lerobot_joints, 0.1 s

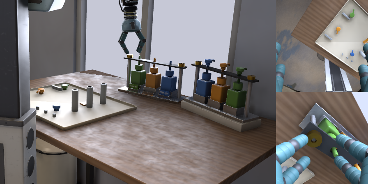R joints 79 30 -97 47 -95 79 -86, 599 -312 183, -4 -12 -99, 27 -96 11, 38, tips 19 -27 131, 19 27 131, -19 27 131, -19 -27 131. L joints 114 38 -95 95 -71 98 -32, 472 145 452, 0 0 -100, 0 -100 0, 112, tips 19 66 131, 19 -66 131, -19 -66 131, -19 66 131. Torso joints 842. Base. Camera -1075 -464 478, 96 7 -28, 9 -99 6
{"right_j1.pos": 79.1, "right_j2.pos": 29.8, "right_j3.pos": -96.6, "right_j4.pos": 47.3, "right_j5.pos": -95.0, "right_j6.pos": 79.2, "right_j7.pos": -85.9, "right_grip.pos": 34, "right_thumb_x.pos": 19.0, "right_thumb_y.pos": -27.0, "right_thumb_z.pos": 131.0, "right_index_x.pos": 18.6, "right_index_y.pos": 27.1, "right_index_z.pos": 131.4, "right_middle_x.pos": -18.6, "right_middle_y.pos": 26.9, "right_middle_z.pos": 131.3, "right_ring_x.pos": -18.6, "right_ring_y.pos": -26.7, "right_ring_z.pos": 131.2, "left_j1.pos": 113.7, "left_j2.pos": 38.3, "left_j3.pos": -95.3, "left_j4.pos": 95.3, "left_j5.pos": -70.7, "left_j6.pos": 97.6, "left_j7.pos": -32.5, "left_grip.pos": 100, "left_thumb_x.pos": 18.6, "left_thumb_y.pos": 66.1, "left_thumb_z.pos": 131.0, "left_index_x.pos": 18.6, "left_index_y.pos": -66.1, "left_index_z.pos": 131.0, "left_middle_x.pos": -18.6, "left_middle_y.pos": -66.1, "left_middle_z.pos": 131.0, "left_ring_x.pos": -18.6, "left_ring_y.pos": 66.1, "left_ring_z.pos": 131.0, "t1.pos": 841.9, "forward.pos": 0.0, "left.pos": 0.0, "turn_left.pos": 0.0}

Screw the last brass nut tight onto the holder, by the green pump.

{"right_j1.pos": 79.4, "right_j2.pos": 28.7, "right_j3.pos": -97.4, "right_j4.pos": 45.7, "right_j5.pos": -94.9, "right_j6.pos": 79.9, "right_j7.pos": -122.2, "right_grip.pos": 34, "right_thumb_x.pos": 19.0, "right_thumb_y.pos": -27.1, "right_thumb_z.pos": 130.9, "right_index_x.pos": 18.6, "right_index_y.pos": 27.7, "right_index_z.pos": 131.4, "right_middle_x.pos": -18.6, "right_middle_y.pos": 27.3, "right_middle_z.pos": 131.5, "right_ring_x.pos": -18.6, "right_ring_y.pos": -26.2, "right_ring_z.pos": 131.2, "left_j1.pos": 113.7, "left_j2.pos": 38.3, "left_j3.pos": -95.3, "left_j4.pos": 95.3, "left_j5.pos": -70.7, "left_j6.pos": 97.6, "left_j7.pos": -32.5, "left_grip.pos": 100, "left_thumb_x.pos": 18.6, "left_thumb_y.pos": 66.1, "left_thumb_z.pos": 131.0, "left_index_x.pos": 18.6, "left_index_y.pos": -66.1, "left_index_z.pos": 131.0, "left_middle_x.pos": -18.6, "left_middle_y.pos": -66.1, "left_middle_z.pos": 131.0, "left_ring_x.pos": -18.6, "left_ring_y.pos": 66.1, "left_ring_z.pos": 131.0, "t1.pos": 841.9, "forward.pos": 0.0, "left.pos": 0.0, "turn_left.pos": 0.0}
